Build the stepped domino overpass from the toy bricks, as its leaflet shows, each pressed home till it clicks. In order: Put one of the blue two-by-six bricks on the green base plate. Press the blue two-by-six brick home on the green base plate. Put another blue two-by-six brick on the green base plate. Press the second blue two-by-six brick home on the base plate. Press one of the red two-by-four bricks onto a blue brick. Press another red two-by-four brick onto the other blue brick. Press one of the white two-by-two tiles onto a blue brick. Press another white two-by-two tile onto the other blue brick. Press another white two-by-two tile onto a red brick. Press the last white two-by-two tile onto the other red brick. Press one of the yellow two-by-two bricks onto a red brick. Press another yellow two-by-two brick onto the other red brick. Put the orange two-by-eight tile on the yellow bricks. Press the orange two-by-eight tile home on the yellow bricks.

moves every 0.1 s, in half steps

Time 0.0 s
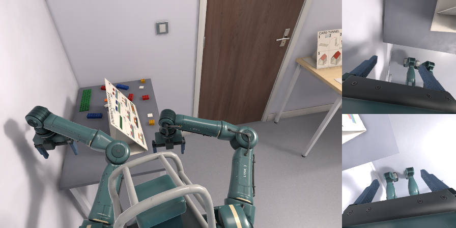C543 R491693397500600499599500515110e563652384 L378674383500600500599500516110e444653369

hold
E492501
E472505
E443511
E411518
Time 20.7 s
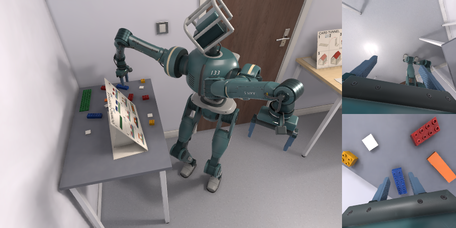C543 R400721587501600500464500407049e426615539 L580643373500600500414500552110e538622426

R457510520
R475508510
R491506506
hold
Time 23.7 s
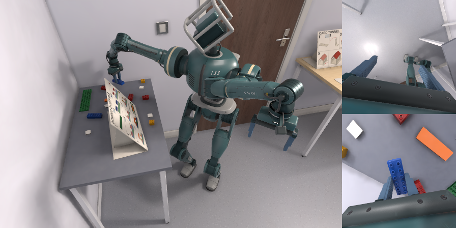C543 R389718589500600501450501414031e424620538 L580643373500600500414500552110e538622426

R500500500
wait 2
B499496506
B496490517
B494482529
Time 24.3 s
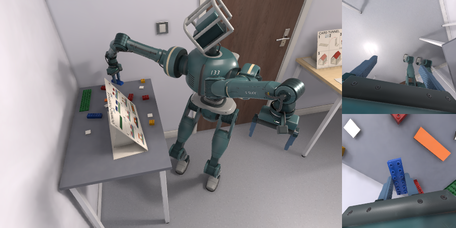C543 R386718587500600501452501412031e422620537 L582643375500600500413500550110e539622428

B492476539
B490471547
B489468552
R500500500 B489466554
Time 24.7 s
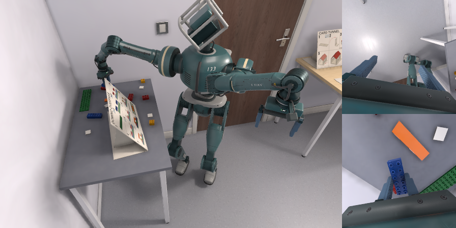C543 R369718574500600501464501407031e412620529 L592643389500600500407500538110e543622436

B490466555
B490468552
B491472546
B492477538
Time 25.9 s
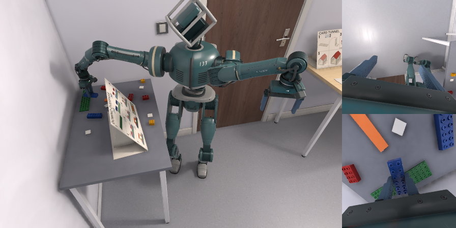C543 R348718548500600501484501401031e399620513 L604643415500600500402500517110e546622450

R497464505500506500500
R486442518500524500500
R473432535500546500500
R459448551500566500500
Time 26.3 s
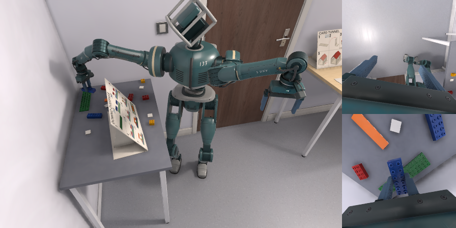C543 R344706552499600501466501406031e400617513 L604643415500600500402500517110e546622450

R453476562498578498500
R450508565498582498500
R451532564500584500500
R454556558502578500500e474562580
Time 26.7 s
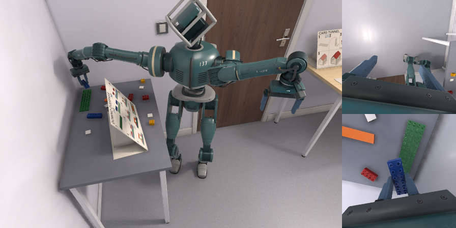C543 R334706565501600501419501441031e393628525 L603643415500600500402500517110e546622450

R459574551500568500500
R470580537500550502500
R481574523500532502500
R490554508500516502500
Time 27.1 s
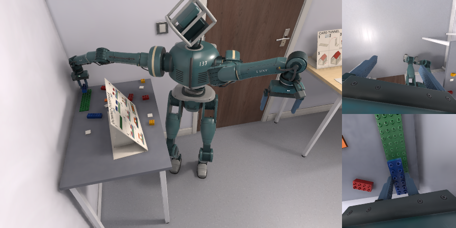C543 R328722574501600501403501476031e390642541 L603643415500600500402500517110e546622450

R495534503
R498516500
hold
hold
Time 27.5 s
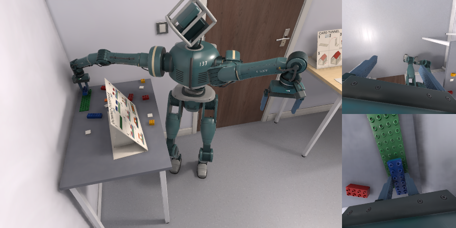C543 R327727574500600500402500478031e390645543 L604643415500600500402500517110e546622450

hold
R502506498502500500500
R504510499
R504510501
R502506500
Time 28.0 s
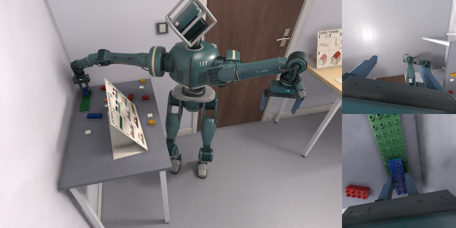C543 R328728574500600501402500478031e390645543 L604643415500600500402500517110e546622450

R500504500
R500504500
R500506500
R500506500500500500512
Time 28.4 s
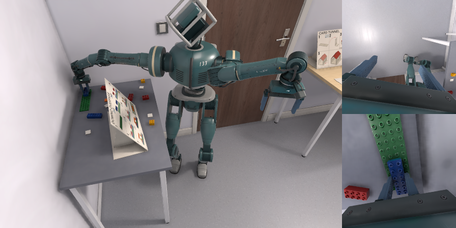C543 R328729574500600501402500478031e390646543 L604643415500600500402500517110e546622450

hold
hold
hold
R500496500
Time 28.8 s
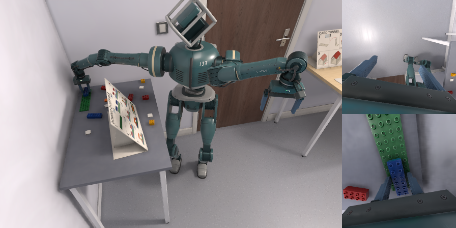C543 R328730574500600501402500478043e390646544 L603643415500600500402500517110e546622450

R500480500
R500464500
R500470498
hold
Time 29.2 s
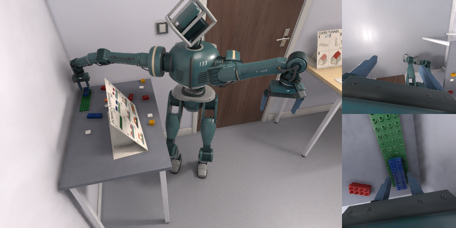C543 R328724574500600501402500478043e390643541 L604643415500600500402500517110e546622450

R500500500
R500500502500500500460
R500500500500500500460
R500500500500500500460
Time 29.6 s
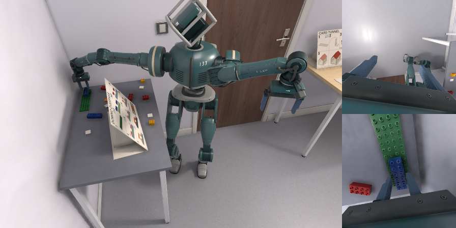C543 R328724574500600501402500478032e390643541 L604643415500600500402500517110e546622450

hold
hold
hold
hold
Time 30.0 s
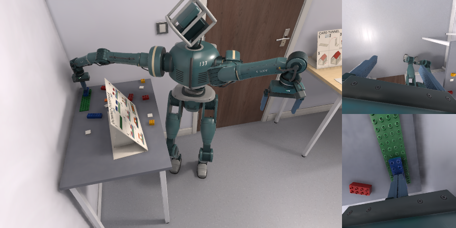C543 R328724574500600501402500478000e390643541 L604643415500600500402500517110e546622450

hold
R500502500
R500506500
R500512500
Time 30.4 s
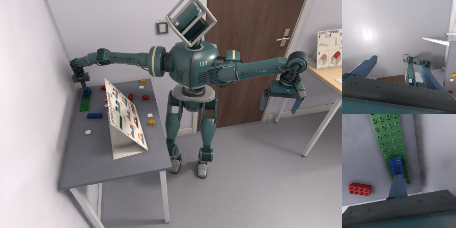C543 R328725574500600501402500478000e390643541 L604643415500600500402500517110e546622450

R500522500
R500528500
R500536500
R500544500
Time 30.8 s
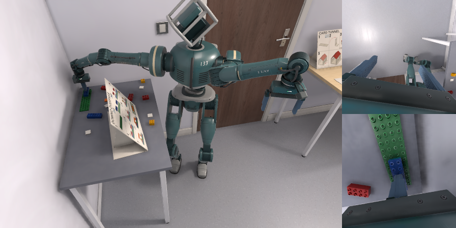C543 R328727574499600502402500478000e390645543 L605644415499600500402499517110e546622450

hold
R500540500
hold
hold
R500544500
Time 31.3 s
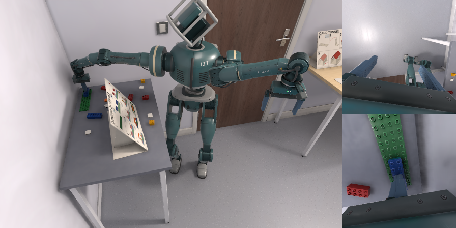C543 R328727574500600502402500478000e390646544 L605644415499600500402499517110e545622450

R500548500
R500550500
R500554500
hold
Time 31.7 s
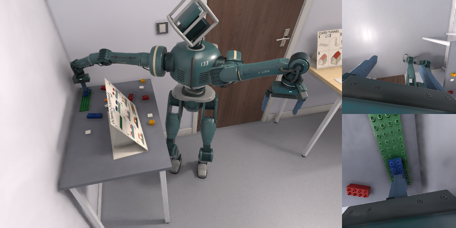C543 R328727574500600503403500478000e391646544 L605644414499600500402499517110e545622450

hold
hold
R502524500
R502496498496500499540
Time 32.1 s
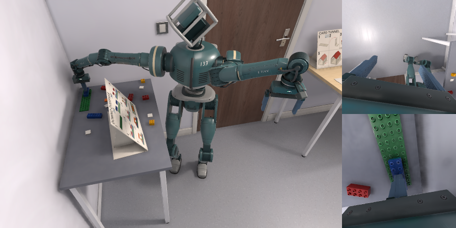C543 R328727574500600502402501478000e390645543 L604644415500600500402500517110e546622450

R506484489498494500540
R513476474500484500540
R529478449500468500540
R540486424500454500533
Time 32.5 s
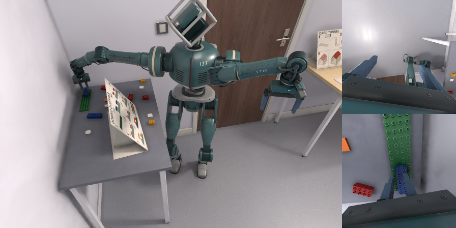C543 R332723566500600501408501462029e391637535 L604643415500600500402500517110e546622450

R547490407500444500500
R553492400500440500500
R555496399500440500500
R555500399500440500500
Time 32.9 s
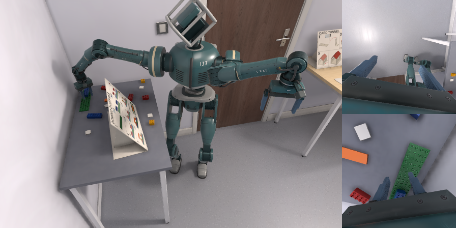C543 R343722544500600501433501425049e396622521 L604643415500600500402500517110e546622450

R555502399500438500500
R553504400500440500500
R553506400500440498500
R549506406500442498500
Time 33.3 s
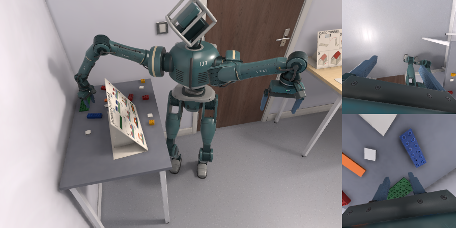C543 R355723523500600501473501404049e403612512 L604643415500600500402500517110e546622450

R543508419500452500500
R536510434498462500500
R523512458498474500500
R513510476500484500500
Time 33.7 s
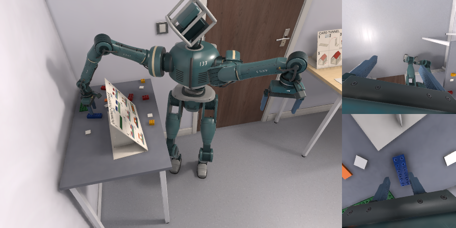C543 R361725511500600501499501400049e406609508 L604643415500600500402500517110e546622450

R506506489
hold
hold
hold
R499510496
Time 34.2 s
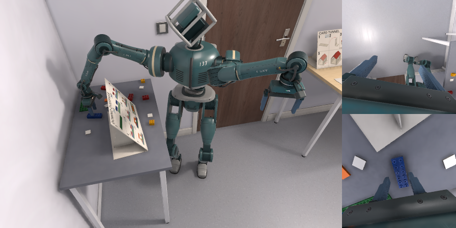C543 R362725510500600501500501400049e407610507 L603643415500600500402500517110e546622450

R500520492
R499526494
R501526496
R500520498
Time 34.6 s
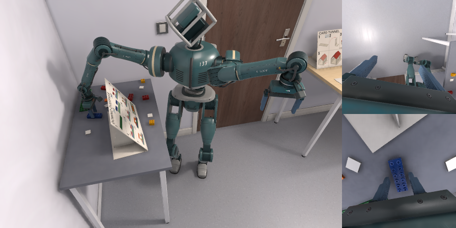C543 R362730508500600501500501400049e405613506 L603643415500600500402500517110e546622450

R500514500
hold
R500502500
R500500500500500500460
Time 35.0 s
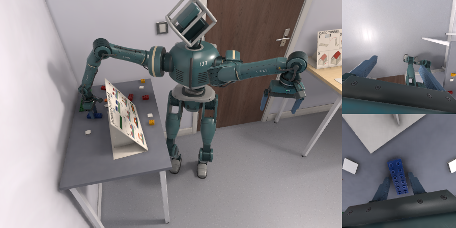C543 R362732508500600501500501400049e404614506 L604643415500600500402500517110e546622450

R500500500500500500460
R500500500500500498460
R500500500500500500463
hold
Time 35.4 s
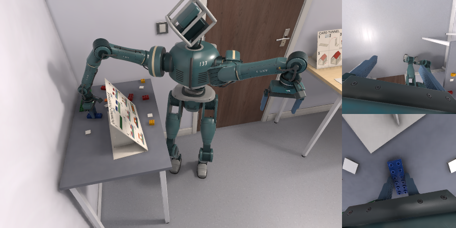C543 R362732508500600501500501400031e404614506 L604643415500600500402500517110e546622450

hold
hold
hold
R497488504500504500500
R492476509500512500500
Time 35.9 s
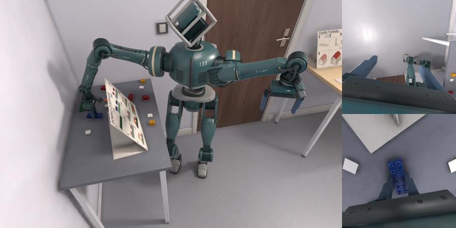C543 R361731509500600501499501400031e404614506 L603643415500600500402500517110e546622450

R479468522500532500500
R464466538500554498500e503500496
R454472548500568498500e494512499
R449482551500574500500e485516515
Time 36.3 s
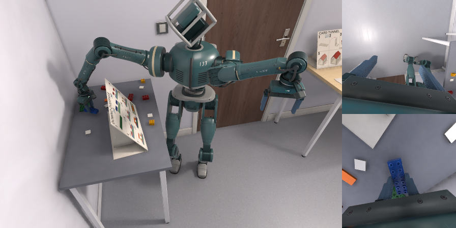C543 R355724516501600501464501407031e405614506 L604643415500600500402500517110e546622450

R450490555500578500500e479522522
R451496553500578500500e478532516
R451502553500576500500e475536522
R451508549502572500500e476536530
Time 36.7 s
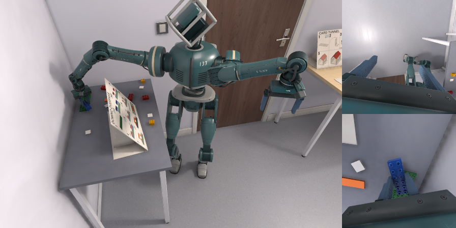C543 R344723527501600501418501442031e399620511 L604643415500600500402500517110e546622450

R459514543502562500500e476534536
R469518533500548502500e481528533
R482518521500530502500e487520524
R490516510500516500500e493514517
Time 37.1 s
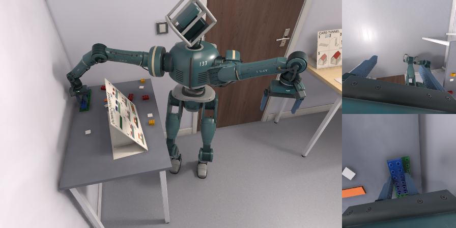C543 R337726535500600501403500475031e395626518 L603643415500600500402500517110e546622450

R495510503500506500500
hold
hold
R500504500
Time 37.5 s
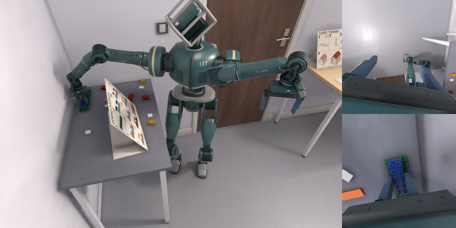C543 R336727535500600501402500478031e395627519 L604643415500600500402500517110e546622450

R498510498e498504508
R498510500500502502500e497500514
R498506500e498500510
R500504500e499500504
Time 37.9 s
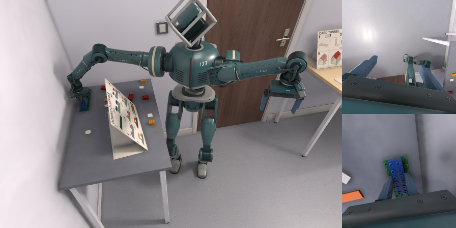C543 R336729535499600501402499479031e394628521 L604643415500600500402500517110e546622450

R500506498500500500512e498504502
Re498504502
hold
hold
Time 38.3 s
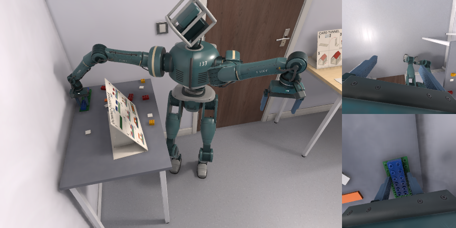C543 R336730535499600501402499479043e394628521 L603643415500600500402500517110e546622450

R500496500
R500480500
R500466500500500498500
R500472500
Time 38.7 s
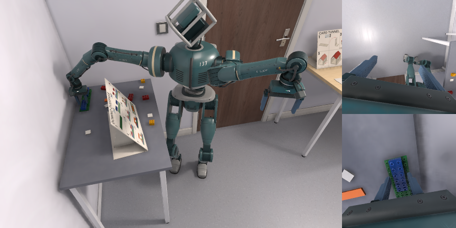C543 R336725535500600501402500479043e395626521 L604643415500600500402500517110e546622450

hold
R500500500
R500500500500500500460
R500498500500500500460
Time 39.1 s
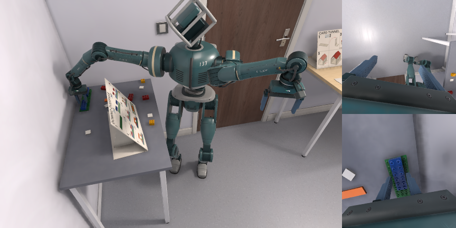C543 R336725535500600501402500479033e395625521 L603643415500600500402500517110e546622450

R500500500500500500463
hold
R500500500
hold
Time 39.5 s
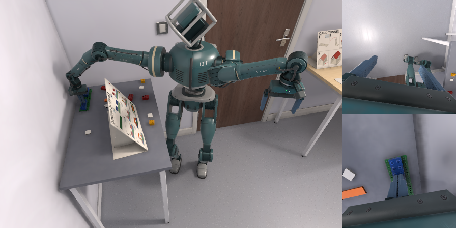C543 R336725535500600501402500479000e395625521 L603643415500600500402500517110e546622450

hold
hold
R500502500
R500506500
R500514500
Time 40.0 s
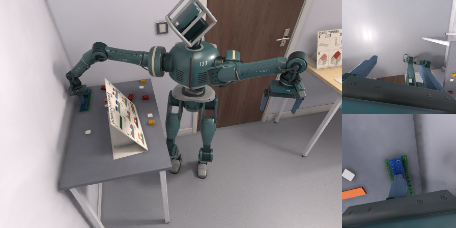C543 R336725535500600501402500479000e395625521 L604643415500600500402500517110e546622450

R500522500
R500530500
R500538500
R500548500
